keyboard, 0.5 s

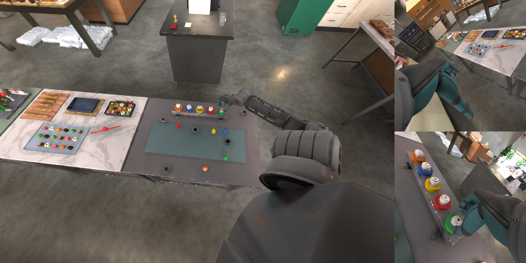R 173 723 569, 0 100 0, -46 0 89, 38, tips 15 21 125, 24 74 126, 7 74 126, -10 40 66. L -487 382 -119, 0 100 0, 86 0 -50, 96, tips 15 12 123, 21 -106 124, 4 -106 125, -13 -107 122. Base. Head -60 62. Camera 819, 0 88 47, 100 0 0

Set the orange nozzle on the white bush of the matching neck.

R> a30 r13 s93 q8 x1
